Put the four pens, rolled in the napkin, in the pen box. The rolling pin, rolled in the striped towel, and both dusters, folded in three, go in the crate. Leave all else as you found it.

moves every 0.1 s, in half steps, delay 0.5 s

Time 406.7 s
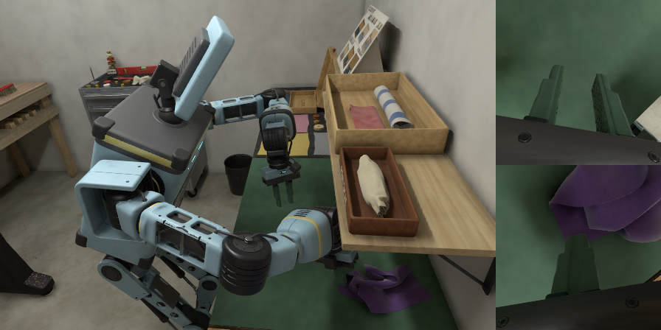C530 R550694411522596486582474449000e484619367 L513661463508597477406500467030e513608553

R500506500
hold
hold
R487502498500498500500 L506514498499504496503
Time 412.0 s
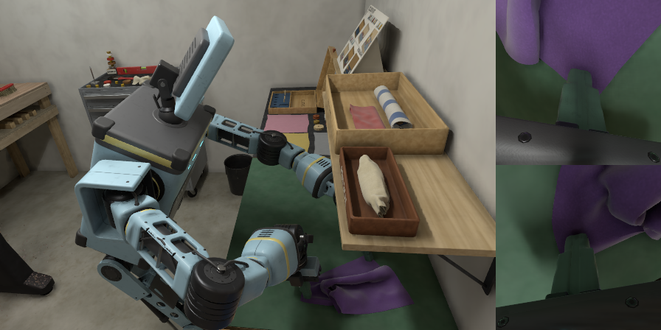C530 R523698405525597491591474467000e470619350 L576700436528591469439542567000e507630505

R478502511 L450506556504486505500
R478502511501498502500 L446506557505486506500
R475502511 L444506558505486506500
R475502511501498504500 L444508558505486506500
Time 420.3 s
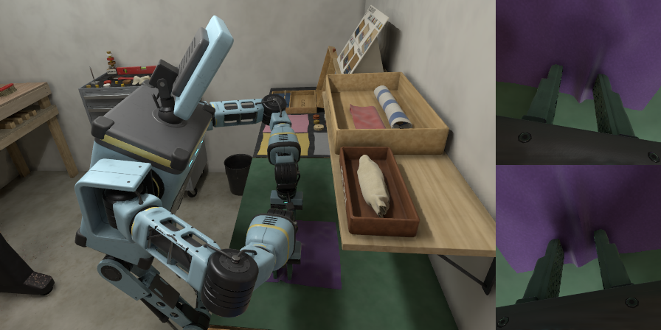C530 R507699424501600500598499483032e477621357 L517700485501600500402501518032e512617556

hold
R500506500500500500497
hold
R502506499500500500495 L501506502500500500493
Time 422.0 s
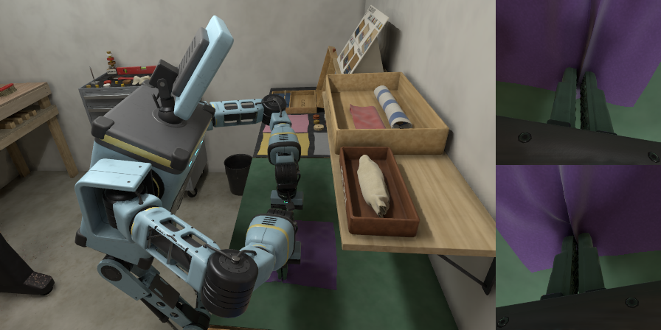C530 R507699424501600500598499482004e476621357 L517700485500600500402500518006e512617556

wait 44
R500498497 L503498503
R500488497 L503490503
R502476499 L504476502500500500495
R500466500 L504466502
R500460500498500501500 L503460503
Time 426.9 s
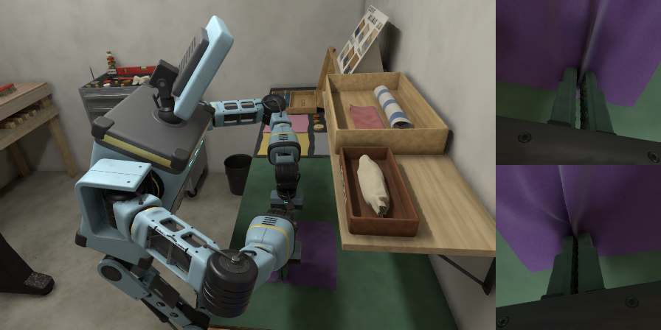C530 R507699424501600500598499483003e476621357 L517700485501600500402501518006e512617557

R502458499e502474499 L501458502
R502454499e499470496 L503454500
R502450499e498470494 L503450500502500499500
R503444500500500497500e495470491 L503444500500500497500
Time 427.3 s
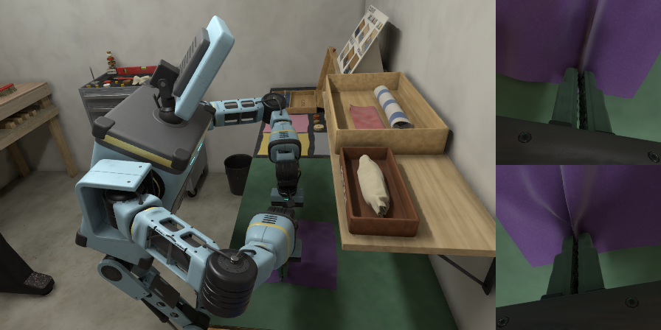C530 R507695424501600500598499482003e476619356 L518696486501600500402501518002e512615558

R504438499e495468494 L503438500500500497500
R506434498499500496500e496464498 L504432499500500497500
R506432500 L504432499500500497500
R504432499499500498500 L504434499500500497500
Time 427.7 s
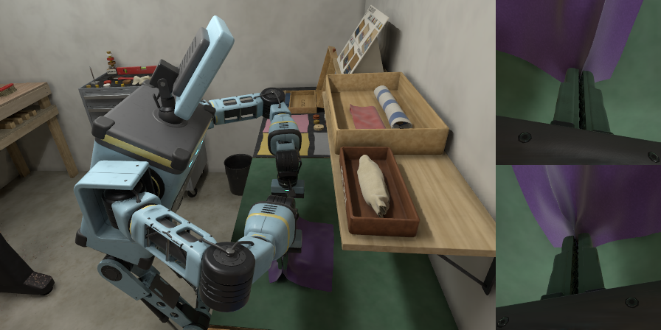C530 R507685424501600500598499482003e476613355 L518686486501600500402501518002e512609559

R506430500499500496500 L504430499499500496500e493458504
R504428499499500493500 L504428499499500493500e492452506
R506424498498500491500 L504424499498500491500
R507418499498500491500 L507418499498500491500
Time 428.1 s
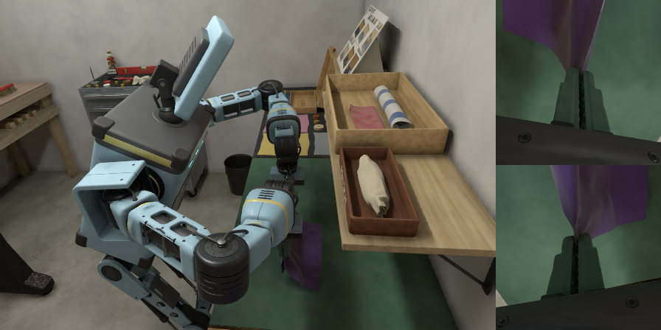C530 R508671424504600499598496482003e475606354 L519672486503600499402503518002e511602561

R507416499497500490500 L507416499498500488500
R509420498498500488500e488456502 L507420499498500488500
R507426499498500488500e488458502 L504426499498500488500
R506440500499500490500e491466505 L504442499499500490500
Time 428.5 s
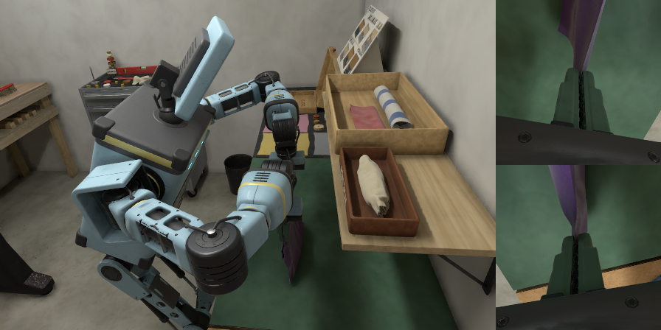C530 R509655423508600499598491483003e473598353 L520656485508600498402508518002e509593562

R504458499498500491500 L504458499501500492500
R503478497 L503478500499500496500
hold
R501500502
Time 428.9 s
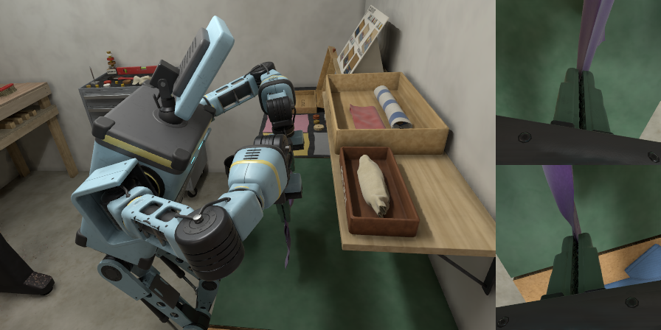C530 R511638423516599497597484483003e471589354 L522639485516599497403517517002e506584563

L502500499
hold
R500496500500500497500 L500496500500500497500
R500484500e507512499 L500484500e506508500
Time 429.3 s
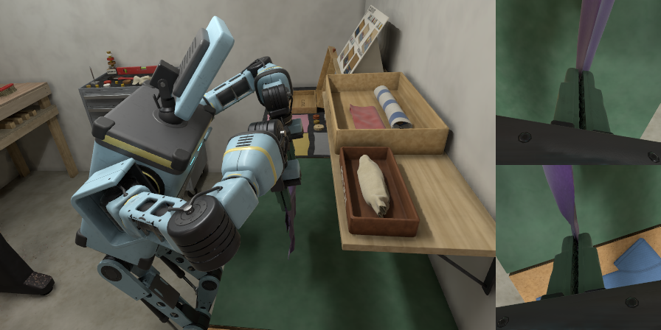C530 R511632423520598496596480483003e470586354 L522633485520598496404520517002e505582564

R500466500e510514502 L499466498e510512497
R500452500499500498500e507500505 L499450498499500498500e506502495
R497444500499500498500e505492509 L498444501e502498493
R498442501e499482508 L498442501500500497500e498486494
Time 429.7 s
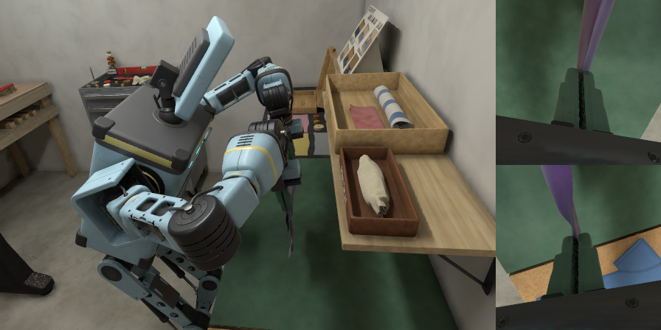C530 R511632423520598496596479483003e470586354 L522633485521598496404521517002e505581563

R498454501499500498500e495476510 L498454501e494480492
R500456500e491472508 L500456500e488474495
R500456500e487472509 L500456497e485474495
R500458500e485474510 L499458498e484478493
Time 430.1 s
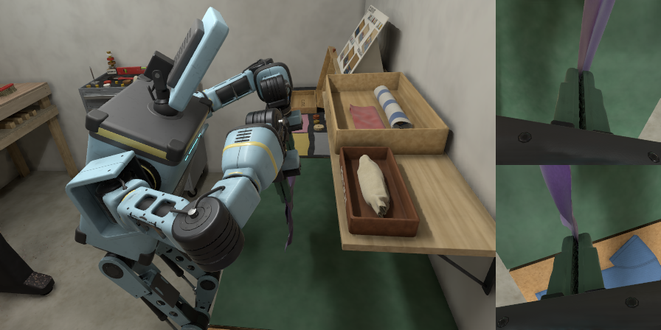C530 R511621423522597496596478483003e472586355 L522622485522597496404522517002e506582563

R500466500e483480511 L500464500e481484493
R502480499501500502500e482490513 L503480500500500503500e479494494
R504500499501500504500e488506513 L504500499e485510492
R504510499e497516508 L503510497500500503500e495518494
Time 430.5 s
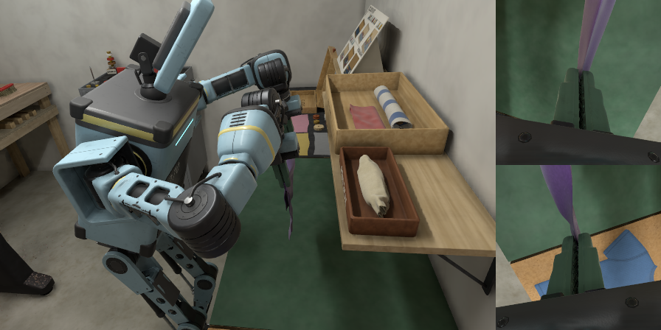C530 R511611423523597496596477483003e470581357 L522612485523597496404523517002e504577561

hold
L500498500
L498492501
hold
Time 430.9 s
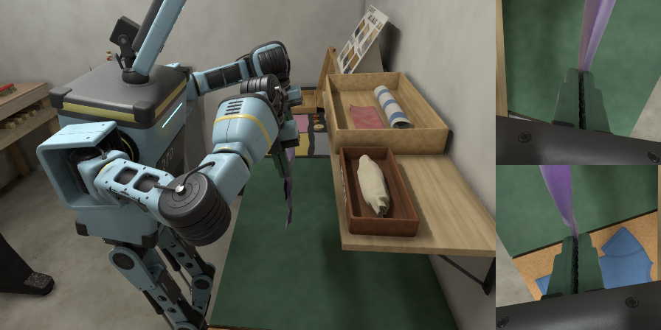C530 R511606423521598496596478483003e466578360 L522607485522598496404522517002e500575560

hold
B500502500
B500506500
B501510500
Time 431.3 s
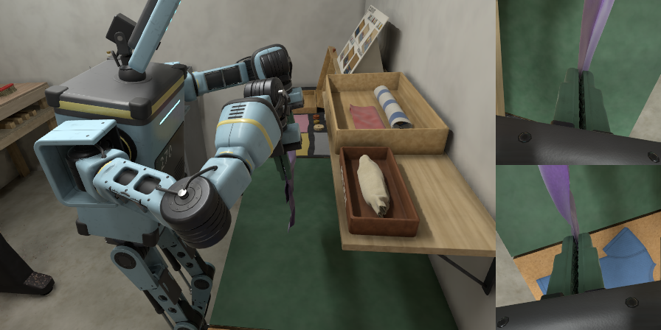C530 R511607423520598496596479483003e467580360 L522608485520598496404521517002e500577559

B501513500
B501516500
B501520500
B501523500
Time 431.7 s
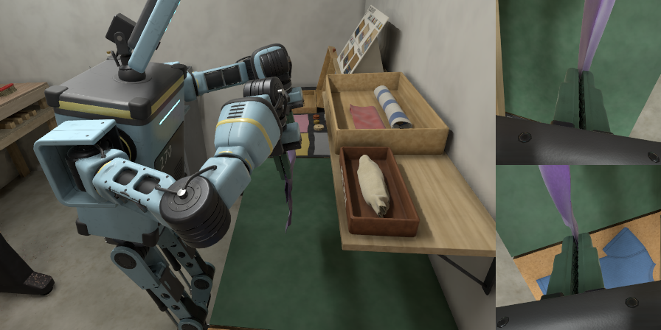C530 R511607424521598497596479483003e467580361 L522608486520598496404521517002e500577560

B501526500
B501529500
B501531500
B501533500
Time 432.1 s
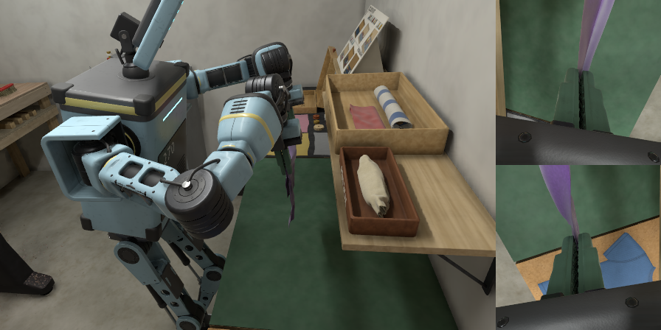C530 R513607430521598496596479483003e468580368 L524608492520598496404521517002e501577567

B501535500
B502537500
B502538500
B502539500
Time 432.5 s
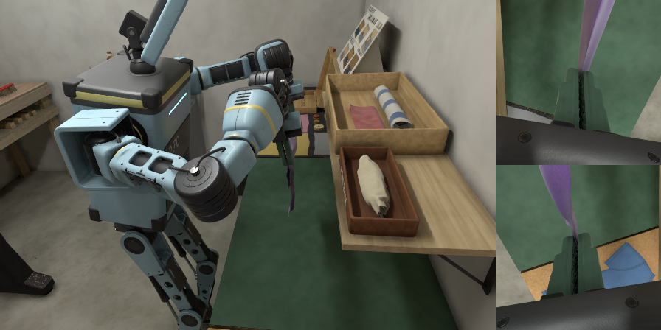C530 R515607443521598496596479483003e470580380 L526608505521598496404521517002e504577579

B502539500
B502539500
B501539500
B501539500
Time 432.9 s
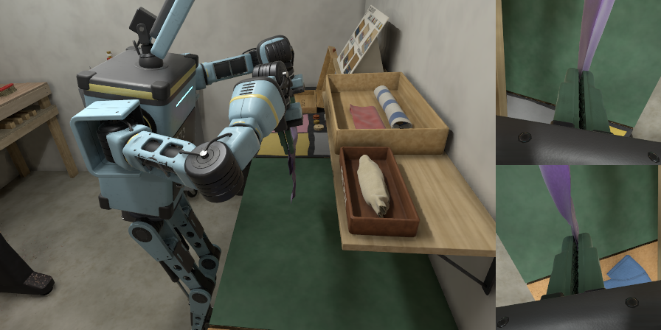C530 R518607458521598496596479483003e473580395 L529608520521598496404521517002e506577594

B502538500
B502536500
B501534500
B501532500
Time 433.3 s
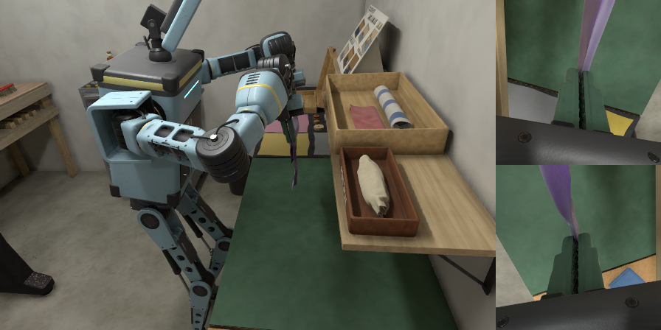C530 R521607474521598496596479483003e476580412 L532608536521598496404521517002e510577611

B501530500
B501528500
B501526501
B501523500
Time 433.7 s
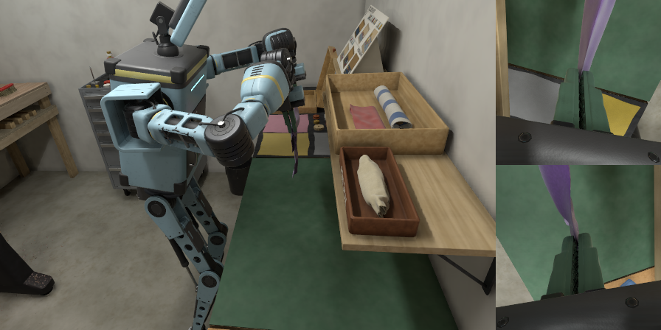C530 R524607490521598496596479483003e479580427 L535608552520598496404521517002e512577626

B501519500
B501515500
B501511500
B500508500
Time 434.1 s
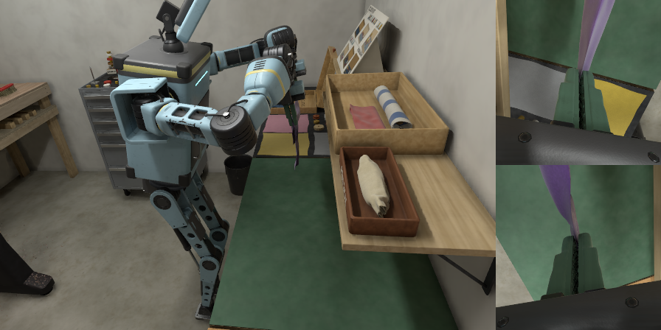C530 R526607504521598496596479483003e482580439 L537608566521598496404521517002e514577639

B500505500
hold
hold
hold
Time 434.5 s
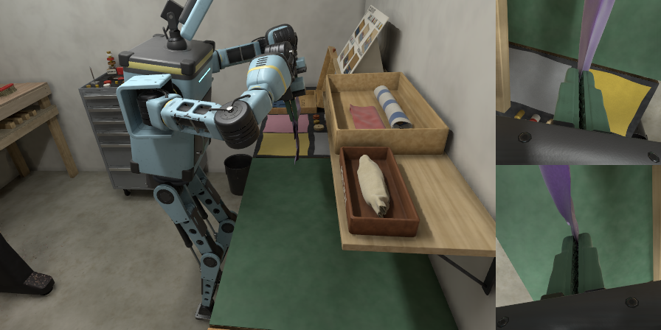C530 R527607509521598496596479483003e483580446 L538608571521598496404521517002e516577645

hold
hold
hold
R501478502498500494500e496476498 L501478502499500496500e497476505
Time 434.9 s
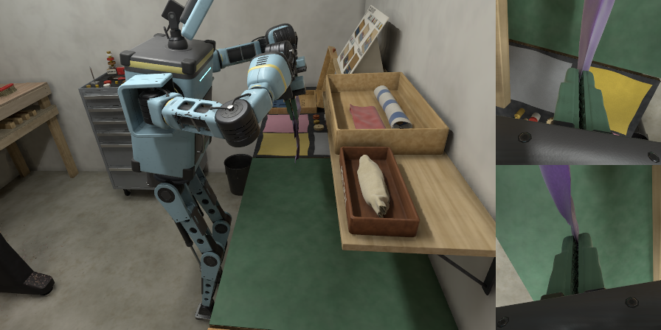C530 R528607510521598496596479483003e483580447 L539608572521598496404521517002e516577647

R504454502498500488500e493450498 L504454502498500488500e491448511
R504432502498500486500e487428498 L503432503497500484500e485426513
R507424502498500486500e484420500 L504424502497500484500e484432509
R511414501497500484500e484422506 L508416503497500484500e486444502
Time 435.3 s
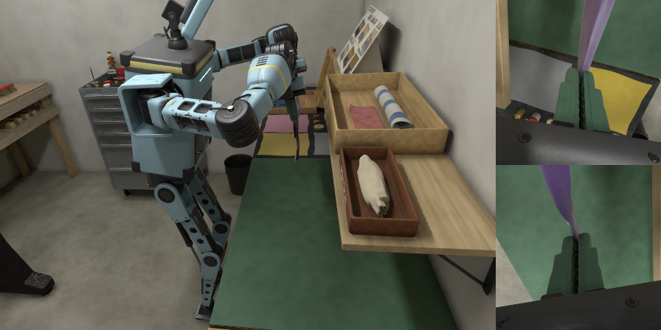C530 R528607510521598496596479483003e483580447 L539608572521598496404521517002e516577646

R514412501497500484500e483426511 L513414502498502486500e483442501
R515416503497502484500e482432513 L513416502498502486500e479438503
R515418503497502484500e486444514 L513418502497500484500e479446500
R518420500498500486500 L516420500497500484500e483458496
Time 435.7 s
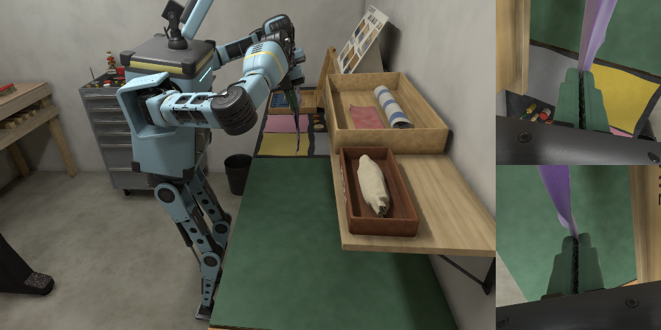C530 R529594511530595495594470483003e481566447 L540595573530595494406531517002e513564649

R523426499497500487500 L520426499497500487500
R529426497497500487500e495462522 L527424498498500488500
R534424497498500488500e488452523 L530424498498500488500
R534428497498500488500e488456523 L531430497498500488500
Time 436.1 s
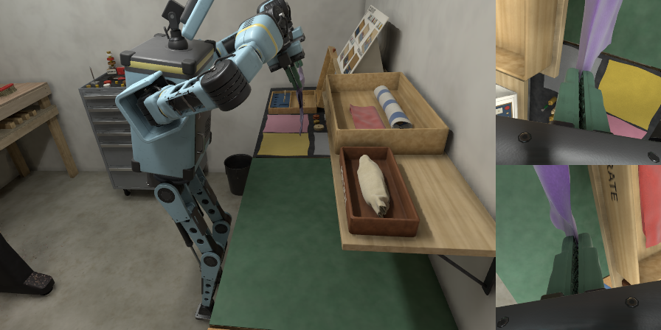C530 R532576511540591492590459483003e477552450 L542577573540591493410541517002e509552649

R537438494498500488500e497470524 L535438494498500488500
R540450495498500488500 L537448494498500488500
R542466493498500491500 L539466493498500491500
R543480492498500494500 L542482493498500494500
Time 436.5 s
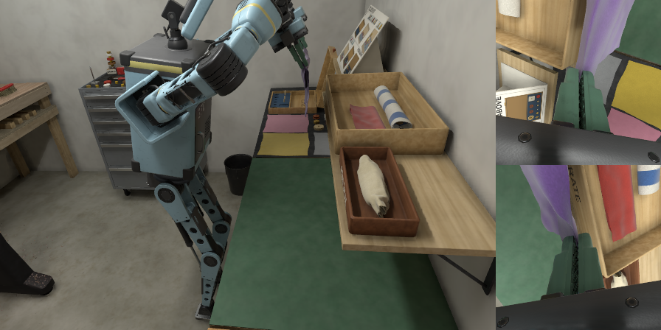C530 R538559511548587491586451484003e476543454 L548560573548587491414549516002e507545646

R543486492499500496500 L543486492499500496500
R548492491499500496500 L546490489499500496500
R552494490499500496500 L549492490
R552496490 L551496488500500497500
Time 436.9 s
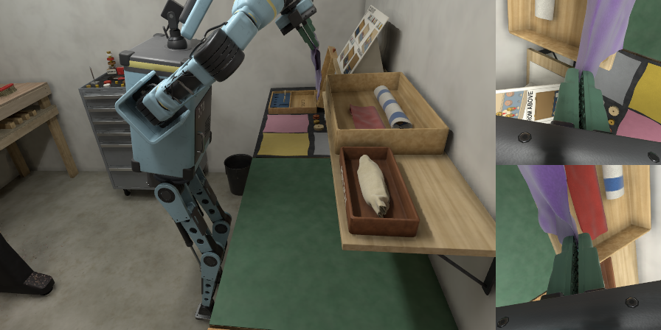C530 R546549510554584490582445485003e476539459 L555550572554584490418555516002e506541641

R552496490500500497500 L552496490
R548496491 L548496491499500496500
R540496492499500496500 L540496492
R533496493 L530498492
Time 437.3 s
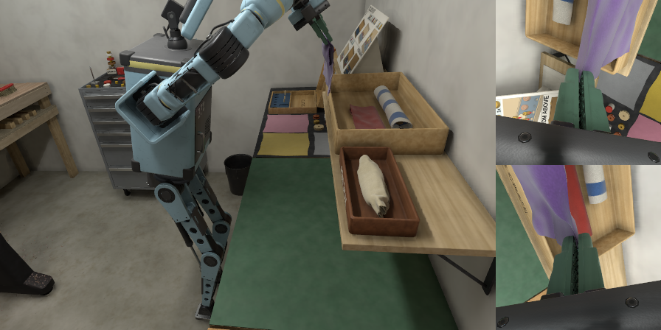C530 R556546508556582490581443485003e479539464 L565547570556582489419557515002e507541636

R525498495 L522498495
R513500497 L513498497
hold
hold
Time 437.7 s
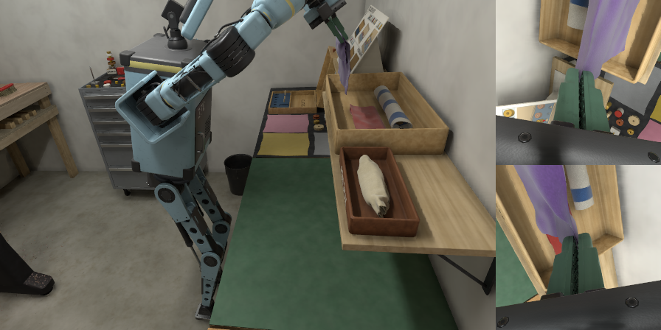C530 R566546506557582490580442485003e483540469 L575547568557581489420558515002e508541630

hold
hold
hold
R503506500 L503508500
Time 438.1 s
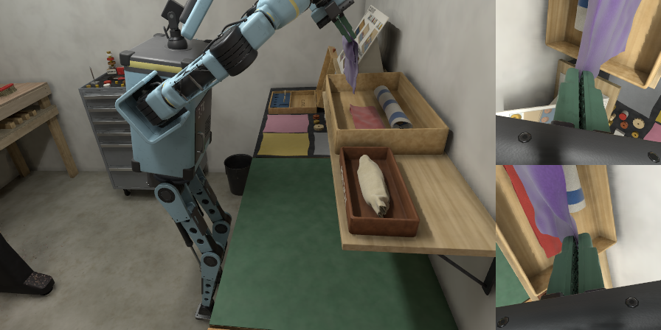C530 R569545505558581489580441485003e484540472 L579546568558581489420559515002e508541627

R508528501501500502500e525536495 L507528499501500502500e524536498
R513550500501500504500e546574489 L512550498501500504500e544572494
R513568497e555596485 L513568497e556592495
R506552498e545588485 L507552499e546586498
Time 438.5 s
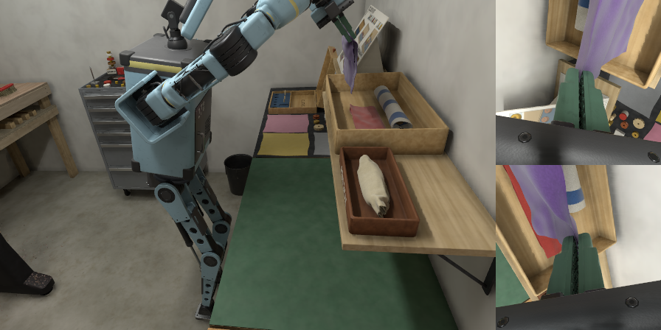C530 R569545505558581489580441485003e484540472 L579546568558581489420559515002e508541627

R494534500e535572491 L494534502e534568497
R488528502e530566498 L488528502e528562492
R490530503499500498500e530568501 L490530501500500497500e525566489
R496528501499500496500e528564505 L494528500e522562486
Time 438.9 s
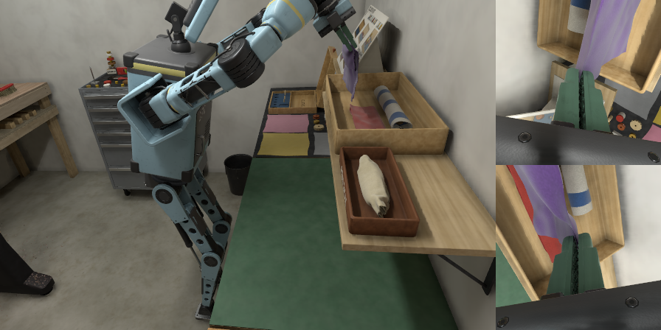C530 R572556505555583490581444485003e492553469 L581557567555583489419556515002e516554626

R496518501e523552512 L496518501500500497500e517550483
R493502501e517534517 L493502501500500497500e510532481
R493492501499500498500 L493492501e502510487
Le499500498
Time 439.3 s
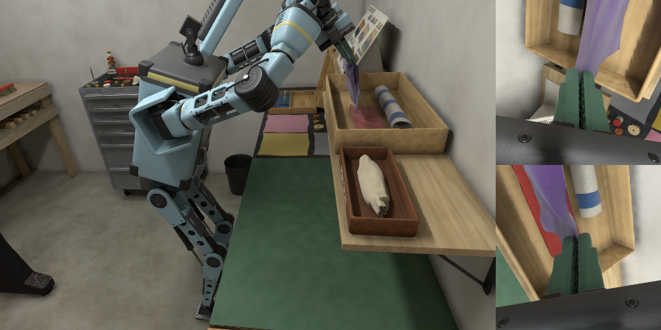C530 R570564505556582490581443485003e499569468 L579565568556582489419557515002e523570625

L502506499500500500500
hold
hold
hold
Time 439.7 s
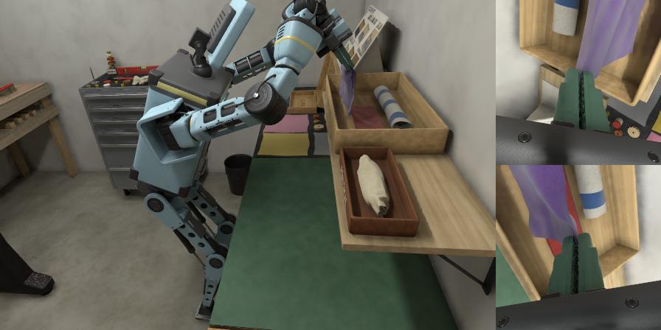C530 R569565505558581490580441485003e502576471 L578566568558581489421559515002e525576622

hold
hold
R498508501 L500508500
R496516501e497508487 L498516501e503506513
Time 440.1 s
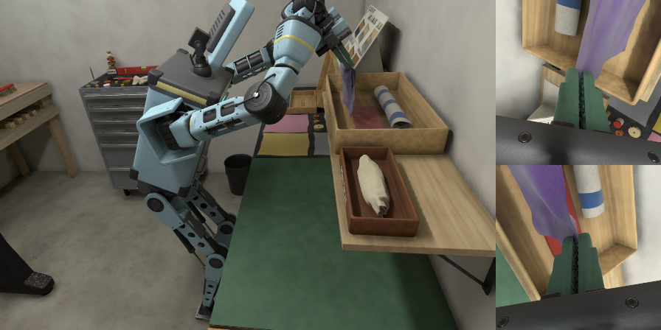C530 R570565505558581489580441485003e502577471 L579566568558581489420559515002e525577622

R496522501e496508483 L498524501e503508521
R496524501e494508481 L498526501e504508517
R497528500e496510483 L498528501e506512516
R497528500e496510483 L500526500498498501500e503510519
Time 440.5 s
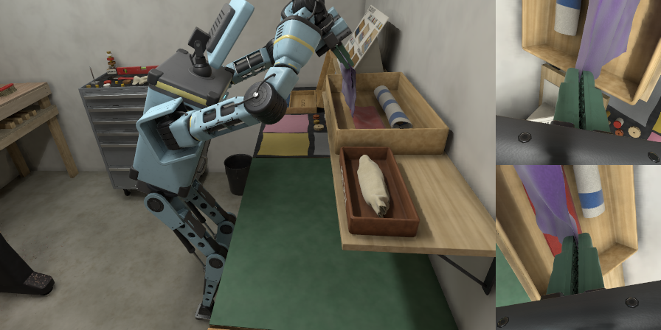C530 R569566505558581489580441485003e502577471 L578567568558581489421559515002e525577622

R504526499e495508485 L504526499e501506517
R510524499e497504490 L509524498e500502513
R516522497e495498491 L517522499e501502510
R522522495e492494491 L523520496e499496508
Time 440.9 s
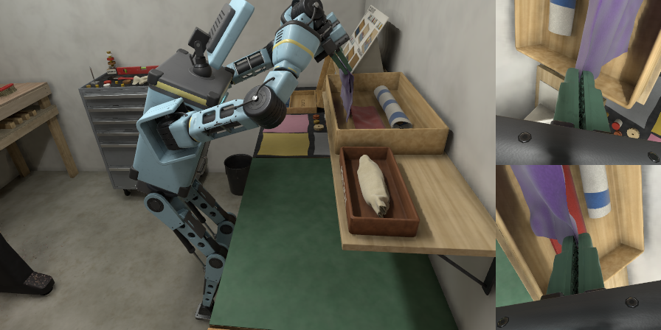C530 R568571506558581489579441485003e501579467 L578572568558581489421559515002e526579626

R525520495e494490492 L525520495e498496504
R526524494e495494494 L525522495e503508497
R526522494e499500498 L527524495e508514494
R527526495e504510502 L529528494e506514495
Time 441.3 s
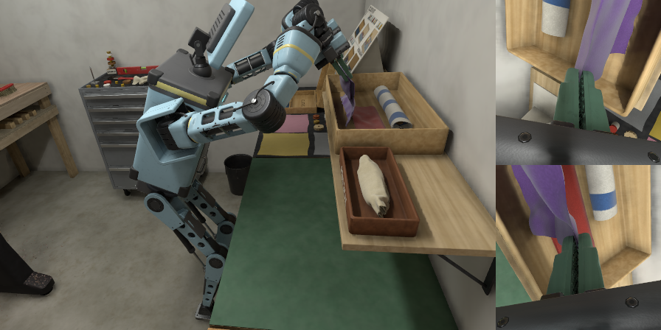C530 R570576505558581489580441486003e501580464 L580577568558581489420559514002e526580629

R530528495501500502500 L529528494
R532532494 L530528492
R532532494 L533532493
R532530494 L533530493501502502500
